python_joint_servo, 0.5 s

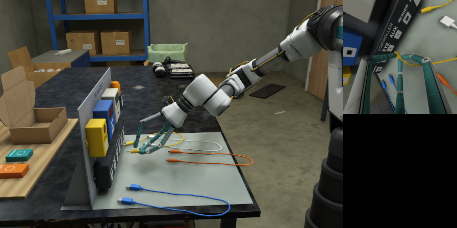R joints 48 36 -74 117 11 -76 -111, 646 -58 70, 70 10 -71, -70 -11 -71, 12, tips 0 -18 199, 6 7 200, -9 6 200. Torso joints 348. Camera 453 831 541, 9 -93 -36, -100 -9 -2
arm.servo_j([0.830, 0.627, -1.299, 2.034, 0.192, -1.334, -1.932])
arm.gripper.move(0.012)
arm.move_thumb(0.000, -0.018, 0.199)
arm.move_index(0.006, 0.007, 0.200)
arm.move_middle(-0.009, 0.006, 0.200)
torso.move(0.348)

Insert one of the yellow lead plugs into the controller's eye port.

arm.servo_j([0.834, 0.585, -1.303, 1.970, 0.182, -1.328, -1.916])
arm.gripper.move(0.009)
arm.move_index(-0.006, 0.006, 0.196)
arm.move_middle(0.005, 0.005, 0.196)
